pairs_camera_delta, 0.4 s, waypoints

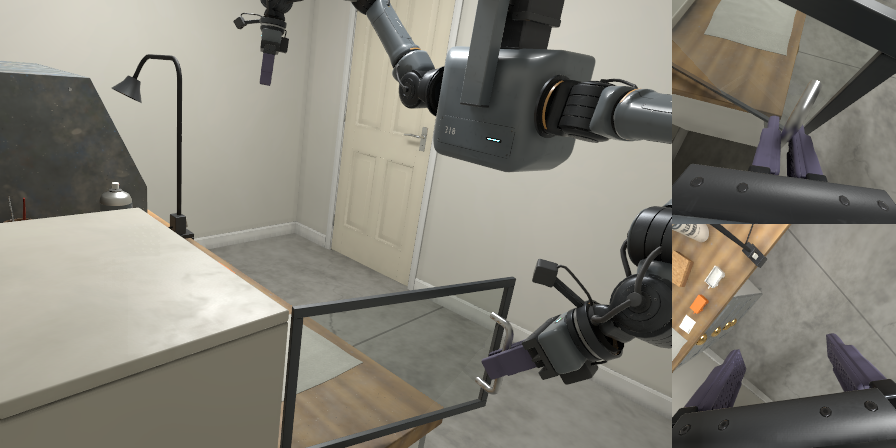R -189 -386 1283, -17 96 22, -15 -24 96, 94. L 221 190 652, -60 47 65, 67 -16 73, 14. Base. Camera 469, 11 -95 -31

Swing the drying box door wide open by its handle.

R: position x=-1 y=-1 z=+0 | L: position x=-3 y=+2 z=-1 rotation rx=-0.2 ry=-0.5 rz=-0.4 grip=+11 | base forward=+0 left=+0 turn_left=+0.0
